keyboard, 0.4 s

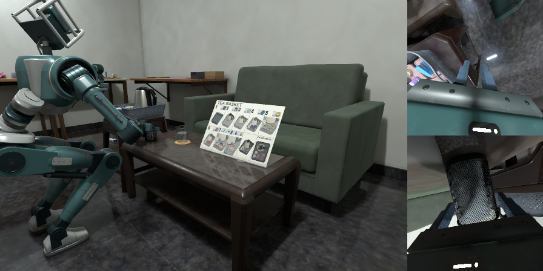R -345 340 1426, 23 29 93, -97 0 24, 98. L -677 176 1509, 0 100 0, -99 0 -13, 27. Base. Camera 817, 0 26 96, 100 1 0

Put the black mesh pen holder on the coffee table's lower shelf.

R> x6
